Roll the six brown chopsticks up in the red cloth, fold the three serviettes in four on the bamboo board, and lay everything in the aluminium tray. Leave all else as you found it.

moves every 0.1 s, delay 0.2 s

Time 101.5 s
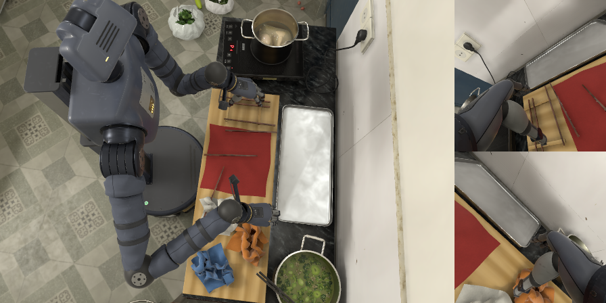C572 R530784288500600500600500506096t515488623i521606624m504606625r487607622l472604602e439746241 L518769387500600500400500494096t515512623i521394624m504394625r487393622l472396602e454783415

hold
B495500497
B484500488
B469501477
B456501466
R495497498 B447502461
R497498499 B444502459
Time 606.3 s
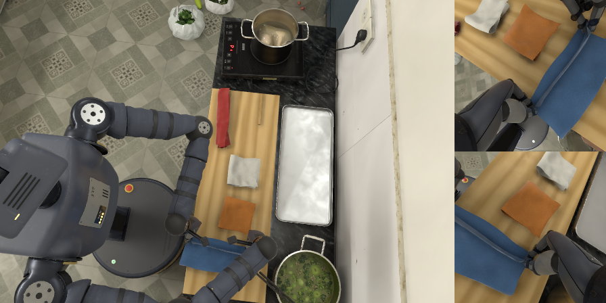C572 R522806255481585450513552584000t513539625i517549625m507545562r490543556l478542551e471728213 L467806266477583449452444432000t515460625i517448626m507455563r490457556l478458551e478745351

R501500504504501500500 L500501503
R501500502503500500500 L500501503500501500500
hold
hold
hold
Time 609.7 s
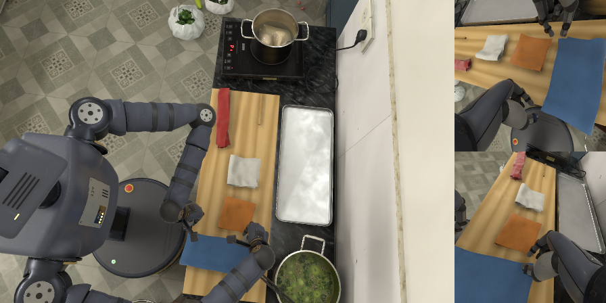C572 R517795266467593484535528590007t515531624i515562625m506544574r490540566l479539560e468728203 L468799278474590465426458447007t515469624i515437626m506457574r490460566l479461560e481736358

R479494485505513500500 L499496503500514495500
R479494485505513500500 L499496503500514495500
R479495485505513499500 L499496503500514495500
R479495485506513499500e475495468 L500497503500514494500
R479495485506513500500 L499497503500514494500
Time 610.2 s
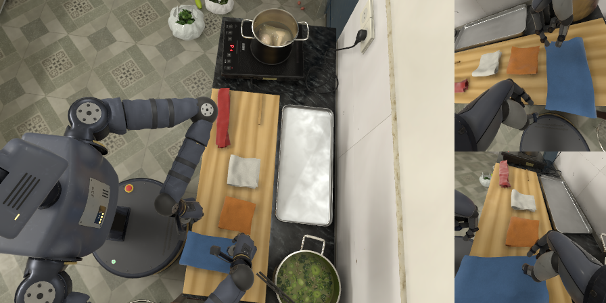C572 R506791260466594502556519580007t515531624i515562625m506544574r490540567l479539560e457728183 L468796280475593472411466469007t515469624i515437626m506457574r490460566l479461560e483730361

R479495485505512500500 L499497503500513495500
R482496488504510500500 L499497502499511496500
R488497491503507500500 L500498502499508497500
R494499496 L500499501500504499500e501494501
R498500499500501500500
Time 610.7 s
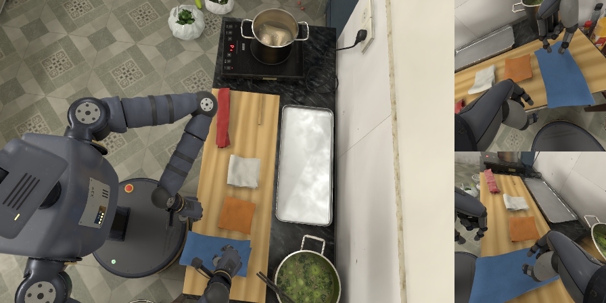C572 R495789253470594518573511568007t515531624i515562625m506544574r490540566l479539560e444726168 L467794282477595477404475491007t515469624i515437626m506457574r490460566l479461560e483727364

hold
hold
hold
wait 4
R497500497500502500500t500496500i499504500 L500501498499502499500t500503500i500497500
R493501493501504500500t500489500i499511500 L500502495499505499500t500507500i500493500
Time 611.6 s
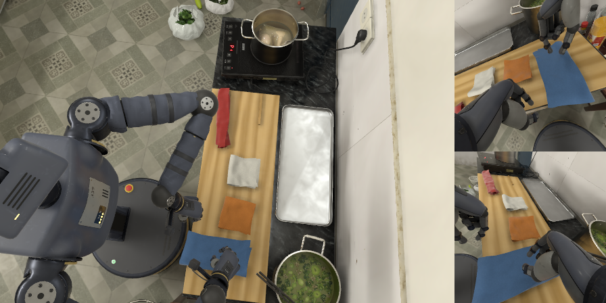C572 R495788252470594519574510566007t515531624i515562625m506544574r490540566l479539560e441725166 L467794282477595478403475493007t515469624i515437626m506457574r490460566l479461560e483725364

R488502489501505499500t500490500i500510500 L499504491499507498500
R484502486501506499500 L499505488499509497500
R483502485501508499500 L499506487498510497500
R484502485501508499500 L500506487498511498500
R484502485501507498500 L500506488498511498500
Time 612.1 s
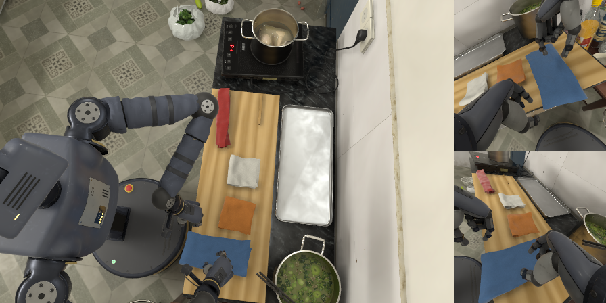C572 R489789247473594522580509560022t515521624i515573625m506544574r490540567l479539560e435725162 L467796278478595479402479506017t515475624i515431626m506457574r490460566l479461560e483726362

R483502485500507499500 L500505488498510497500
R483502485500508499500 L499506487498510497500e502499492
R484502485501508499500 L499506487498510498500
R484502485501508499500 L500508488499509498500
R484502486501507499500 L500510489499507498500
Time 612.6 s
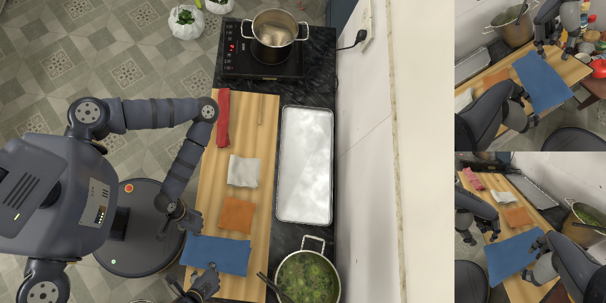C572 R481790239479594527588506547023t515520624i515573625m506544574r490540567l479539560e421723155 L467800271478596480405484525017t515476624i515431626m506457574r490460566l479461560e484727359

R487502489501506499500 L500512491499504499500
R490502492500504499500 L500512494
R493502496500503499500 L500509497
R494502499501502498500 L500506499
R493504500501502497500 L500506500
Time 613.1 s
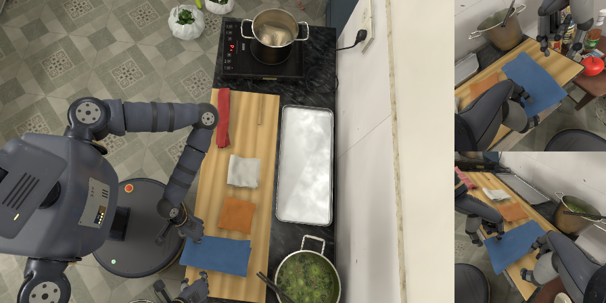C572 R474791233485594530593503538023t515520624i515573625m506544574r490540566l479539560e410721151 L467805266478596481407486534017t515476624i515431626m506457574r490460566l479461560e484730355

R490506501501503496500 L500506501
R489506501501503496500
R489505500501503496500 L499501501
R490505500502503495500 L498501500i499500500
R490506500502503495500 L497501501
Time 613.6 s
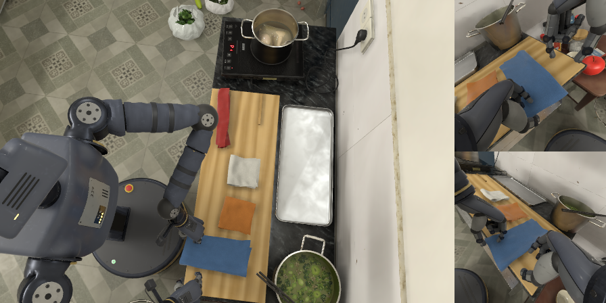C572 R470794233491594532594497533023t515520624i515573625m506544574r490540566l479539560e404721150 L467808266478596481407486534017t515476624i516431626m506457574r490460566l479461560e483732355

R489506501501503496500 L495501501
R489505501501503496500 L494501501e501500498
R489506501501503496500 L494501501e501499497
R489505501502503496500 L496501501
R491504500502503496500
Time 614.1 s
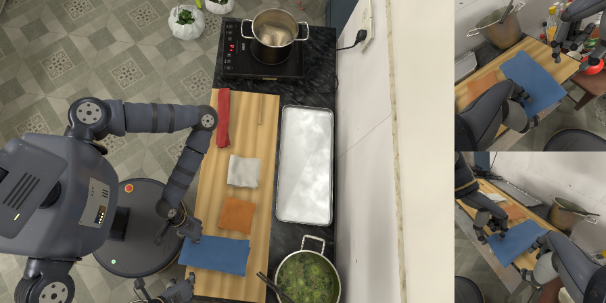C572 R465797234501594535595489528023t515520624i515573625m506544574r490540567l479539560e398722150 L466808266479596480407486534017t515476624i515431625m506457574r490460566l479461560e483732355

R494503500501502497500
L499501500
R499501500
hold
R500500500
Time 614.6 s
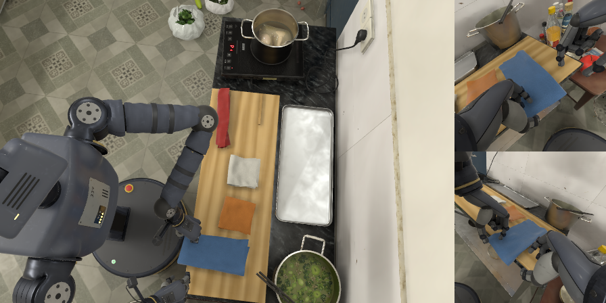C572 R461798234508592537596483523023t515520624i515573625m506544574r490540567l479539560e395723150 L465808266479596481407486534017t515476624i515431625m506457574r490460566l479461560e483732354

L499501501500501500500t500504500i500495499
R499501501500500498500 L499498501499501498500i500494499
R498502503500500495500 L498494502497502495500i500494500
R497503504501500493500 L497491502495502492500i500498500
R496504506501501491500 L496492503494503489500i500501500
R495504506501501490500 L495497503494503488500i500502500
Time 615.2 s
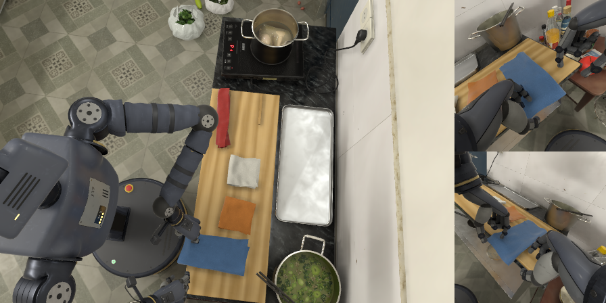C572 R461799234510592537595481524023t515520624i515573625m506544574r490540566l479539560e394724150 L464807266481596480407489535022t515479624i515426625m506457574r490460566l479461560e483732355

R495504506501501490500 L495501502494502487500e495513501
R496505505501500490500e497511503 L496503502494501487500e494514499
R496505506501500489500e498512503 L495503502494501487500e494515500
R495505506501501489500 L495503502494501488500e492517501
R495505506501501490500 L495503502494502488500e488521506
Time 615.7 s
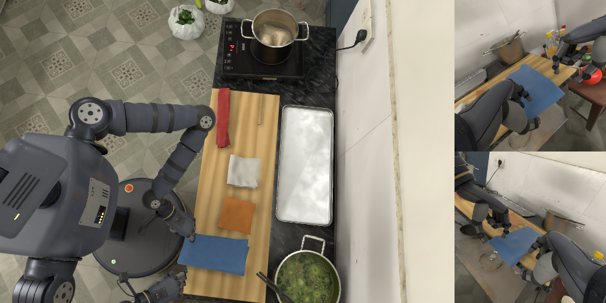C572 R459801237527588539590463522023t515520624i515573625m506544574r490540567l479539560e391729151 L463805267502595469409515539023t515480624i515426625m506457574r490460566l479461560e480738357

R495505506501500490500 L496504502495502487500e484525510
R496505506501500490500 L496504502495501487500e482526512
R496505506501501490500 L496504502494501487500e481525512
R497505505501501490500 L496504502494501487500e480524513
R498506505502501490500 L497505501494501487500e479523511
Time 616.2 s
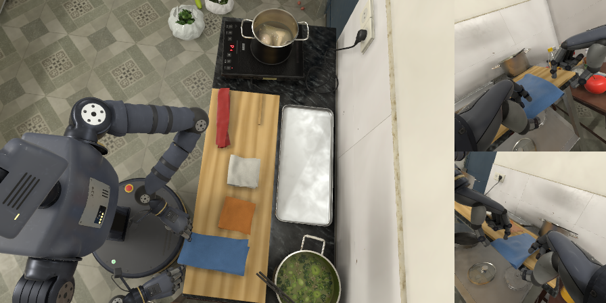C572 R457803241544580540581445520023t515520624i515573625m506544574r490540567l479539560e389736154 L461806268523588459417540539023t515480624i515427625m506457574r490460566l479461560e473750361

R498506505502500490500 L498506500494500487500e478522509
R498506504502500490500 L499507500494500487500e479521507
R498506504502501490500 L499507499494500487500e483517501
R498507504502501490500 L499507498494499487500
R499507504501501490500 L500507498494499487500e486515496
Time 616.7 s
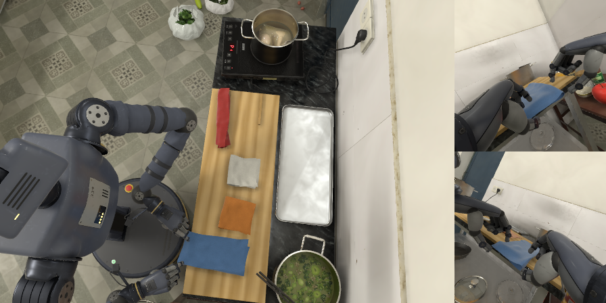C572 R456806243559569542570430517023t515520624i515573625m506544574r490540567l479539560e388744157 L461809268543575450430562534023t515480624i515427625m506457574r490460566l479461560e462762366

R499507504501501490500 L500508499495499487500e483516499
R498506504502501491500 L500508499495499488500e485513496
R498504504502500492500 L499506499495500490500
R499503503501500494500 L499504499497500493500
hold
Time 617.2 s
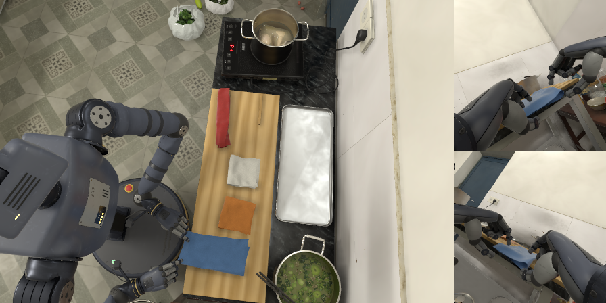C572 R456809245571556543556418514023t515520624i515573625m506544574r490540567l479539560e388753162 L461812267560558444447580526023t515480624i515427625m506457574r490460566l479461560e454770364

R500501501 L501501500499500499500
hold
R500500500 L500500500
hold
hold
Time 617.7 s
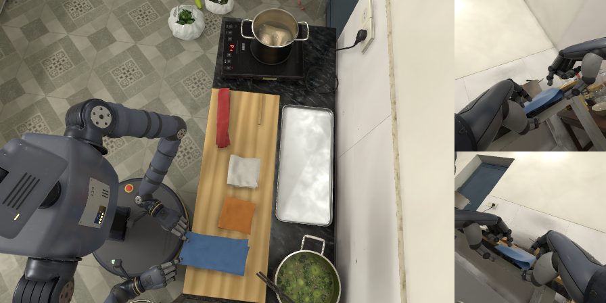C572 R456810246574551543551415513023t515520624i515573625m506544574r490540567l479539560e388755164 L461813267563551442452585523023t515480624i515427625m506457574r490460566l479461560e453771363

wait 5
R500502501
R501505502
R501506502
R501505502
R502503502 L502500499
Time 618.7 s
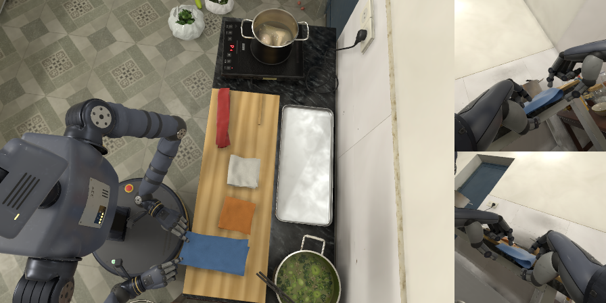C572 R456811247574551543551415513023t515520624i515573625m506544574r490540567l479539560e388756165 L461813267563552442452585523023t515480624i515427625m506457574r490460566l479461560e453771363

R504501501 L505499499
R508500501 L509499498
R510500501 L511499498
R509499501 L509499498
R506499500 L506499498
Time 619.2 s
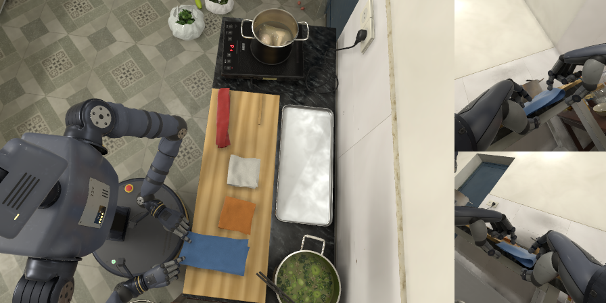C572 R458812247574552543552415513023t515520624i515573625m506544574r490540567l479539560e389758166 L464813266563552442452585523023t515480624i515427625m506457574r490460566l479461560e454771362

R503500500 L503499499
hold
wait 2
R499499500t501505500i500495500 Lt500496500i500504500
R498498500 L499499501
Rt500505500i499495500 L498498501t500496500
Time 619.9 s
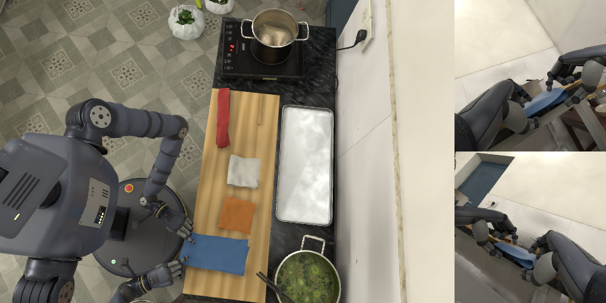C572 R461812247574552543552415513023t515520624i515573625m506544574r490540567l479539560e390758166 L466812265563552442452585523023t515480624i515427625m506457574r490460566l479461560e455770362

R499499500t500504500i500495500 L498497501t500496500i500504500
R498499500t500503500i500495500 Lt500496500
R498498499t500503500i500494500 L499498501t500496500i500504500
Rt500504500i500494500 L499498501t500496500i500504500
R499499500i501494500 L499497501t500496500i500504500
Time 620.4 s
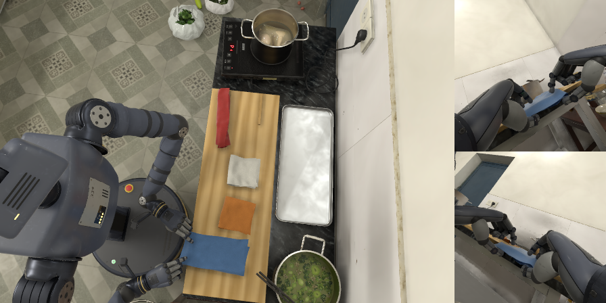C572 R460811247574552543552415513014t515526624i515567626m506544574r490540567l479539560e390758166 L466811266563552442452585523015t515475624i515431625m506457574r490460566l479461560e455770363

R498499500t500504500i501494500 L499498500t500496500i500504500
R498498500t500504500i501494500 L498498500t500496500i500504500
R499498500i500494500 L498498501t500496500i500504500
R499498500t499504500i500494499 L499498501t500496500i500504500
Rt500504500i501494499 Lt499496500i500504500
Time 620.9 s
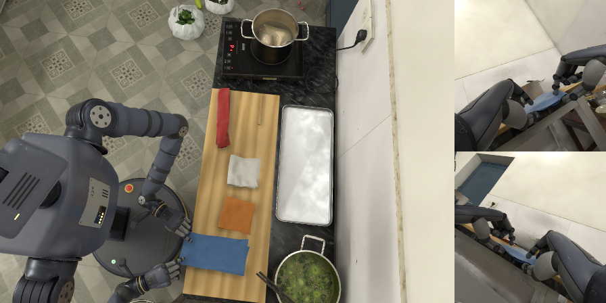C572 R459811247574552543552415513003t515532624i516557626m506544574r490540567l479539560e389757165 L465810266563552442452585523006t515468624i516437625m506457574r490460566l479461560e455769364

Rt500504500i501494499 Lt499496500i500504500
Rt500504500 Lt500496500i501505500
Rt500505500 Lt500496500i500505500
Rt500506500 Lt500496500i500505500
Rt500507500 Lt500495500i501505500
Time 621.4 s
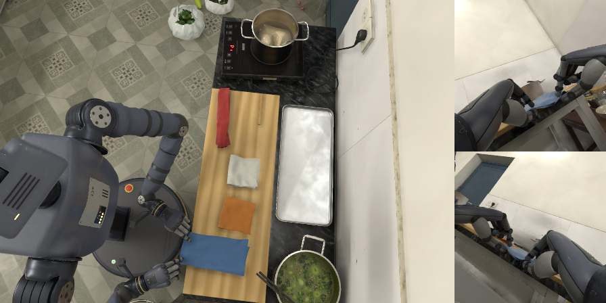C572 R459810247574552543552415513000t515536625i517551625m506544574r490540566l479539560e389757165 L465810266563552442452585523000t515462624i516443625m506457574r490460566l479461560e455769364

Rt500508499 Lt500494500i501506499
Rt501508497i501495498m500500499r500500499l500500499 Lt500493499i501508498
Rt501512495i502489496m500500497r500500497l500500498 Lt501495498i501506498
Rl501500497 Lt501490497i502511497m500500499r500500499l500500499
Rt501512496m500500497r500500497 Lt501487495i502514495m500500497r500500497l501500497
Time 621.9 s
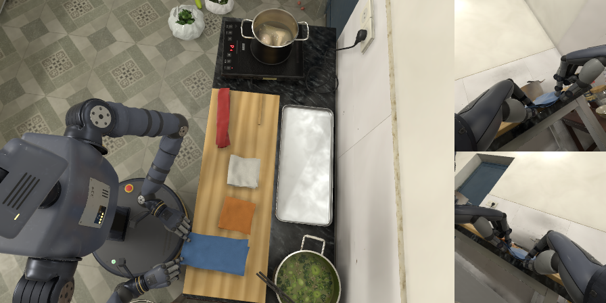C572 R459810247574552543552415513000t515539626i517552626m506544574r490540566l479539560e389757165 L465810266563552442452585523000t515461626i516446626m506457574r490460566l479461560e455769364

Rm500500497r500500497l501501497
Rm500500497r500500497 Lm500500497r500500497l501499497
Rm500500497r500500497l500500498 Lm500500497r500500497l501499497
Rm500500497r500500497l500500498 Lm500500497
Rm501500497l500500498 Lm500500497r500500497l500500498
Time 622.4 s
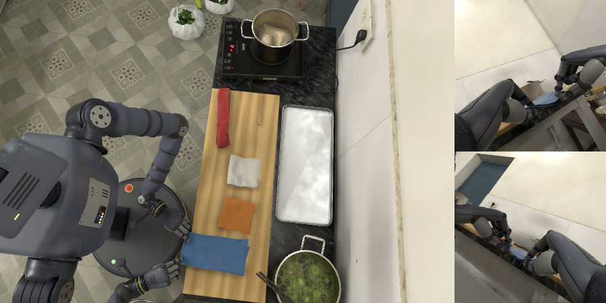C572 R459810247574552543552415513000t515539625i517551626m506544569r490540562l479540555e389757165 L465810266563552442452585523000t515462625i516446626m506457571r490460563l479461557e455769364

Rm501500497r500501497l500501498 Lm500500497l500500498
Rm500500497l500501498 Lm500500497r500499497l500500498
Lm500500497l500499498
Rm500501498r500501499l500501499
Rl500501499 Lm500499498r499499498l500499499
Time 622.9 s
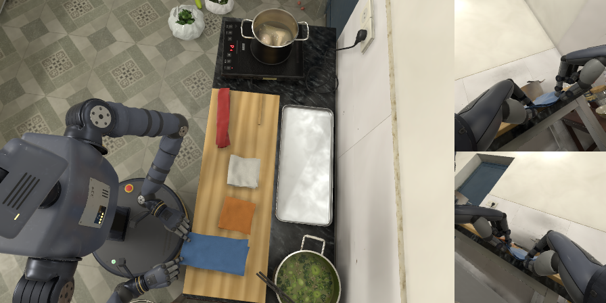C572 R459810247574552543552415513000t514539625i517552626m507544564r490540558l479540552e389757165 L465810266563552442452585523000t515462625i516446626m506456566r490460559l479460553e455769364

Rr500501499 Ll500499499
Rr500501499 Lm500499499r500499499
Lr500498499
Rr499502499
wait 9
R502497499500500502500 L501496500501500502500
R504493499500500504500 L504492499502500505500
R507488499499501506500 L507488499503500508500e510490505
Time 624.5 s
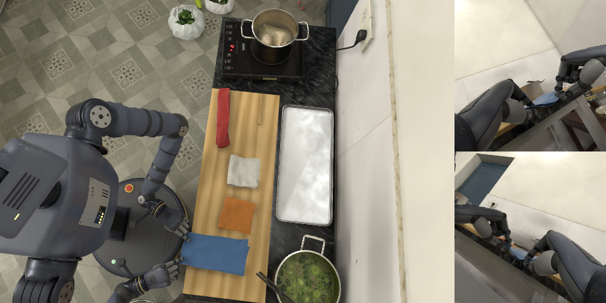C572 R459810247574552543552415513000t514540625i517552626m507545563r490543556l478542551e389757165 L465810266563552442452585523000t515462625i516446626m506455563r490457556l478458551e455769364

R508485499499501508500 L508486499504499509500e512488506
R509484499499500509500 L509484499504500510500e512487507
R509484499499500509500 L509484498504500511500e511486507
R509484499499500509500 L509484498504500511500e511486506
R509484499499500509500 L509484498504500511500
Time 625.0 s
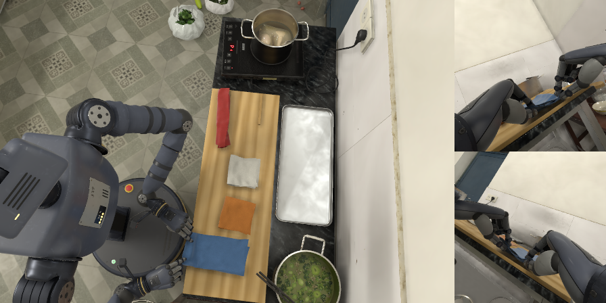C572 R462804246567561542562422514000t514540625i517552626m507545563r490543556l478542551e389751161 L468804266555563446441576528000t515462625i516447626m506455563r490457556l478458551e460764367

R510486499500501509500 L510486499504500511500
R511487498500501508500 L511487498504500511500
R511489498501501507500 L512489498503499511500
R512490498501501506500 L512490498503499511500
R512491498501501506500 L512491498503499511500e513483500
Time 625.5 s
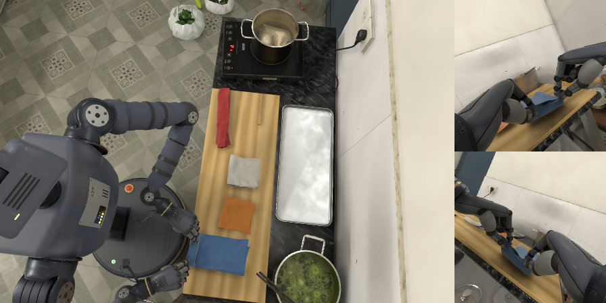C572 R467797246557572541574434514000t514540625i517552626m507545563r490543556l478542551e391744157 L473797265540577451426559533000t515462625i516447626m506455563r490457556l478458551e465757370

R513491498501501506500 L513491498503500511500
R513492498501501506500 L513491497503500511500
R512492498501501506500 L513491498503499511500
R512492498501501506500 L513491498503499511500
R513492497502501506500 L513492498503499511500
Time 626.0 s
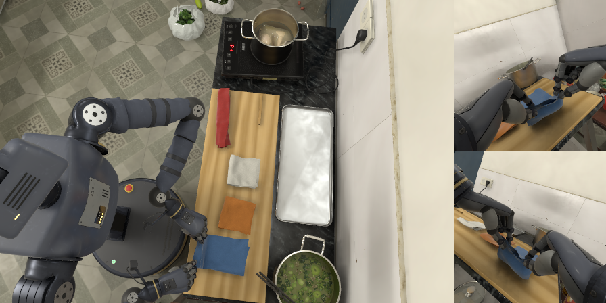C572 R473793245550576541580442511000t514540625i517552626m507545563r490543556l478542551e395741156 L478793264525586455416543535000t515462625i516447626m506455563r490457556l478458551e471748370

R514493497502501506500 L514494498503499511500
R515495497502502506500 L515495497502499511500e510481498
R516497498502502506500 L517496498502498511500
R517498497503502506500 L517498498501498512500
R517499497503502506500 L517499497501498512500
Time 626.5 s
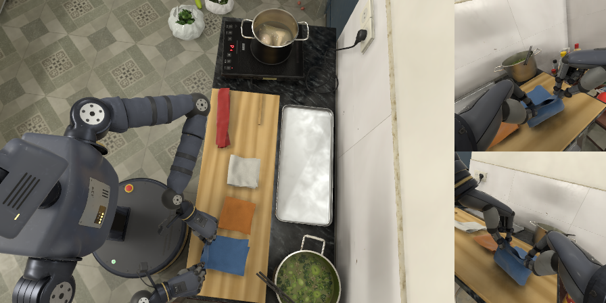C572 R481789243541580543587452507000t514540625i517552626m507545563r490543556l478542551e400739155 L485789263506592461408520535000t514462625i516447626m506455563r490457556l478458551e477739369

R517499497503502505500 L518499497501498511500
R517499497503502505500 L517499497501498511500
R518500496503502506500 L518501498501498511500e506487495
R520504496503503506500 L519504497501498511500e506488493
R522508496503503506500 L521508497501497511500e505493491
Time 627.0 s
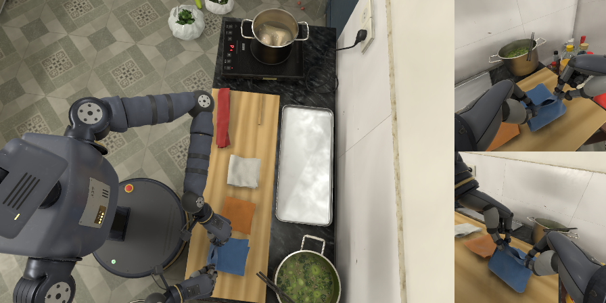C572 R489788242534582546592460502000t514540625i517552626m507545563r490543556l478542551e406738155 L493788261489592462405501531000t514462625i516447626m506455563r490457556l478458551e480732368

R523512496503504506500 L523512497501497510500e504497490
R524515495503504506500 L525515497500497510500e503501488
R524518496503504506500 L524518497500496509500e502503488
R524518496502505505500 L522519497501496508500
R522519496501505505500e518506509 L521521497501497507500
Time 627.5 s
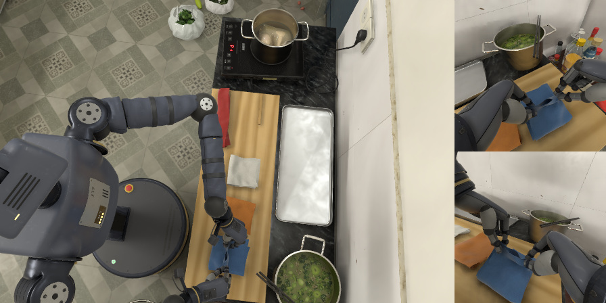C572 R501793240527582550596472494000t514540625i517552626m507545563r490543556l478542551e415740158 L505793260471588463406480526000t514462625i516447626m506455563r490457556l478458551e482729363

R519520496501504505500e517505509 L519521497501498506500
R516517497501503504500e513506509 L515518498501498505500
R511512499500503502500e509505507 L511512499501498503500
R506506499e505503504 L506506499
Re501501501
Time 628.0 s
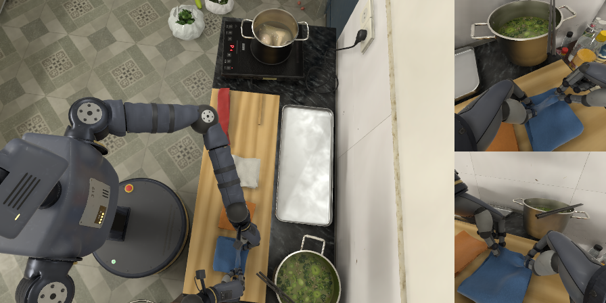C572 R513804238523583551597482486000t514540625i517552626m507545563r490543556l478542551e423743163 L515804258461584462408467521000t514462625i516447626m506455563r490457556l478458551e483733354

hold
hold
hold
hold
hold
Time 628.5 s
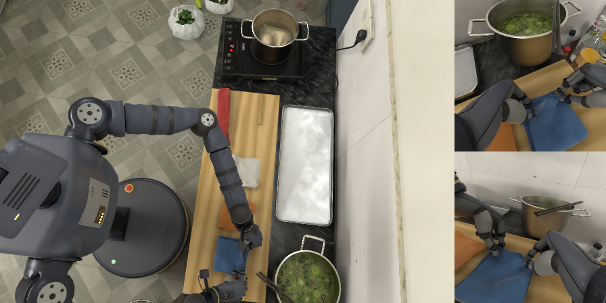C572 R514805238523583550597482485000t514540625i517552626m507545563r490543556l478542551e425744164 L517805258461584462408466520000t514462625i516447626m506455563r490457556l478458551e483733352

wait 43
R500499500500500499500t501510497 L500500500500500497500t502487496i502512496
R500499500499500497500t501504498i500495498m500499504r500499502l500499501 L500500500499500494500t501493497i501505498m500501503r500502502l500501501
R500498500499500495500t501496499i499505499m500500507r500498506l501498506 L500500500498500492500t501502499i500496500m500502507r500501504l501501503
R500498500500500495500t500491500i498509500m500499510r500497509l501498505 L499500500498500492500t501506499i499491499m500500508r500501506l501502508
R500499500500500495500t501491500i499510499l501499507 L499501500498500492500t501507499i499490499m500500508r500501505
R500499500499500495500i499507500m500499504r500499505 L500501500498500492500t500506500i499493500
